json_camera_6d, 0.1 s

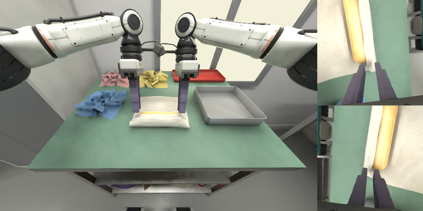R 87 12 403, 0 94 33, 1 -33 94, 14. L -83 8 401, 0 93 36, 1 36 -93, 22. Base. Head 0 43. Camera 356, 0 -73 -68
{"right": {"position": [0.087, 0.012, 0.403], "rotation": [-1.000, -0.003, 0.008, 0.009, -0.335, 0.942], "gripper": 0.014}, "left": {"position": [-0.083, 0.008, 0.401], "rotation": [1.000, -0.005, 0.006, 0.007, 0.359, -0.933], "gripper": 0.022}, "base": [0.000, 0.000, 0.000], "head": [0.000, 0.749]}

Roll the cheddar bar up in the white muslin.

{"right": {"position": [0.095, -0.004, 0.395], "rotation": [-1.000, 0.004, 0.001, 0.000, -0.378, 0.926], "gripper": 0.034}, "left": {"position": [-0.083, 0.002, 0.395], "rotation": [0.997, -0.040, 0.073, 0.083, 0.406, -0.910], "gripper": 0.039}, "base": [0.000, 0.000, 0.000], "head": [0.000, 0.749]}
